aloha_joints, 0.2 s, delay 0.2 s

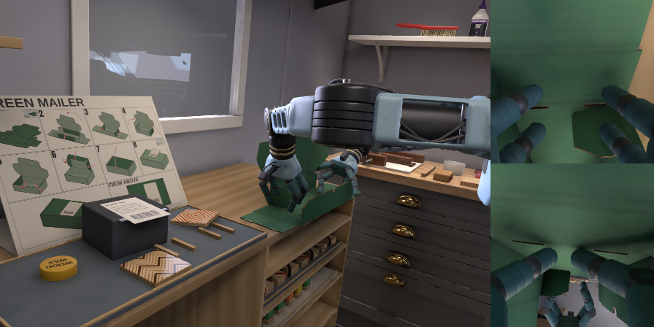R joints 59 55 -73 93 -58 50 13, 510 -109 915, 11 81 -58, -99 4 -13, 10, tips 19 -19 131, 19 7 129, -19 89 117, -19 -91 116. L joints 91 43 -99 91 -77 64 42, 525 125 928, 6 -35 -93, 100 -2 7, 46, tips 18 31 131, 19 -31 131, -19 -31 131, -19 32 131. Torso joints 691. Base. Camera 74 956 1226, 56 -80 -22, -81 -59 8
[1.584, 0.757, -1.726, 1.589, -1.350, 1.124, 0.734, 0.41, 0.018, 0.031, 0.131, 0.019, -0.031, 0.131, -0.019, -0.031, 0.131, -0.019, 0.032, 0.131, 1.033, 0.957, -1.283, 1.616, -1.014, 0.864, 0.221, 0.09, 0.019, -0.019, 0.131, 0.019, 0.007, 0.129, -0.019, 0.089, 0.117, -0.019, -0.091, 0.116, 0.691, 0.000, 0.000, 0.000]

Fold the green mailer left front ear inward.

[1.465, 1.096, -1.630, 1.733, -1.123, 1.116, 0.463, 0.42, 0.018, 0.032, 0.131, 0.019, -0.031, 0.131, -0.019, -0.031, 0.131, -0.019, 0.031, 0.131, 1.023, 0.943, -1.293, 1.592, -1.020, 0.870, 0.207, 0.20, 0.019, -0.019, 0.131, 0.019, 0.019, 0.134, -0.019, 0.090, 0.116, -0.019, -0.082, 0.123, 0.690, 0.000, 0.000, 0.000]
